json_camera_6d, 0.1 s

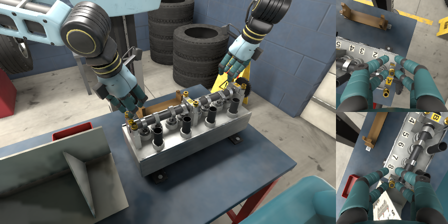R -98 -15 492, 17 56 81, 80 40 -44, 11, tips 19 -14 131, 19 14 131, -19 14 131, -19 -15 131. L 203 -129 621, -20 57 80, 72 -46 51, 10, tips 19 12 131, 19 -14 131, -19 -15 131, -19 14 132. Base. Camera 509, 0 -75 -66
{"right": {"position": [-0.098, -0.015, 0.492], "rotation": [0.569, -0.728, 0.381, 0.804, 0.397, -0.443], "gripper": 0.011, "thumb": [0.019, -0.014, 0.131], "index": [0.019, 0.014, 0.131], "middle": [-0.019, 0.014, 0.131], "ring": [-0.019, -0.015, 0.131]}, "left": {"position": [0.203, -0.129, 0.621], "rotation": [-0.661, -0.678, 0.322, 0.724, -0.462, 0.512], "gripper": 0.010, "thumb": [0.019, 0.012, 0.131], "index": [0.019, -0.014, 0.131], "middle": [-0.019, -0.015, 0.131], "ring": [-0.019, 0.014, 0.132]}, "base": [0.000, 0.000, 0.000]}

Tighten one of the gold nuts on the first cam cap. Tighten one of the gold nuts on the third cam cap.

{"right": {"position": [-0.097, -0.015, 0.492], "rotation": [0.576, -0.725, 0.377, 0.799, 0.402, -0.447], "gripper": 0.004, "thumb": [0.019, -0.010, 0.131], "index": [0.019, 0.010, 0.131], "middle": [-0.019, 0.010, 0.131], "ring": [-0.019, -0.011, 0.131]}, "left": {"position": [0.203, -0.129, 0.621], "rotation": [-0.660, -0.678, 0.323, 0.724, -0.462, 0.512], "gripper": 0.004, "thumb": [0.019, 0.010, 0.131], "index": [0.019, -0.010, 0.131], "middle": [-0.019, -0.011, 0.131], "ring": [-0.019, 0.013, 0.131]}, "base": [0.000, 0.000, 0.000]}
